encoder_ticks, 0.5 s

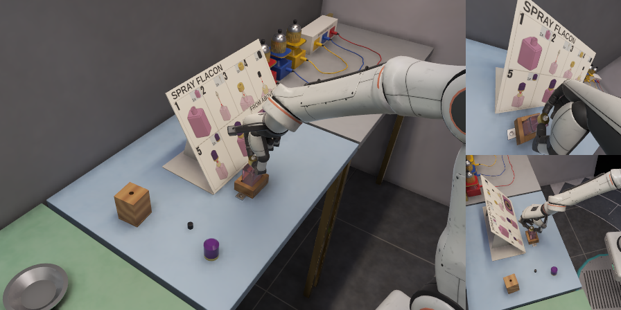R joints 8 8 117 -42 28 43, 629 -107 82, 0 0 -100, 87 -50 0, 11, tips 24 42 155, 25 88 157, 9 61 106, -14 57 94, -30 55 85. Torso joints 461. Camera 48 522 800, 56 -53 -63, -67 -74 2
2134,2139,3379,1574,2364,2541,11,24,42,155,25,88,157,9,61,106,-14,57,94,-30,55,85,461

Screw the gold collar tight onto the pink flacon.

2135,2139,3379,1575,2364,2541,0,25,50,152,26,80,153,9,61,99,-14,57,88,-29,57,79,461
